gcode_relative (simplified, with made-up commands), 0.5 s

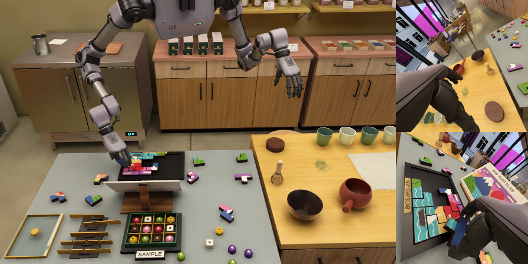R 288 -403 54, 0 -1 -100, 93 36 0, 71, tips 15 3 124, 24 89 125, 5 89 125, -12 42 55, -28 40 51. L 419 321 311, 0 0 -100, -100 0 0, 96, tips 15 12 123, 26 -105 124, 5 -106 125, -16 -106 122, -40 -102 103. Base. Camera 1419 -512 953, -76 32 -57, 40 92 -1

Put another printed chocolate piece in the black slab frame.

T1 G91 G1 X14.3 Y61.2 Z0.0 A0.0 B0.1 C19.7 S56.0
